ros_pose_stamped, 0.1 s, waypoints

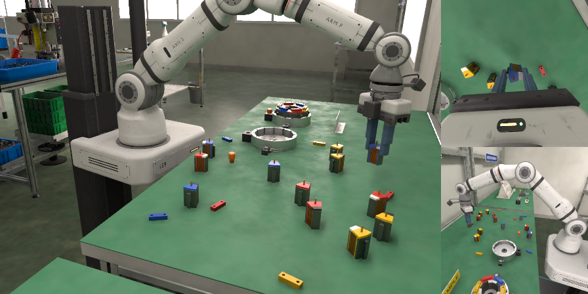R 717 99 83, 1 0 -100, 83 -56 1, 33. Base. Camera 848 -797 389, -50 79 -35, 84 54 1
pose: {position: {x: 0.7166, y: 0.0990, z: 0.0828}, orientation: {x: 0.884, y: 0.468, z: 0.002, w: 0.002}}
gripper: {position: 0.0334}
base: {forward: 0.0000, left: 0.0000, turn_left: 0.000}

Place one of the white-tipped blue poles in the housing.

pose: {position: {x: 0.6643, y: 0.1118, z: 0.1142}, orientation: {x: 0.785, y: 0.620, z: -0.003, w: 0.002}}
gripper: {position: 0.0000}
base: {forward: 0.0007, left: 0.0000, turn_left: 0.000}
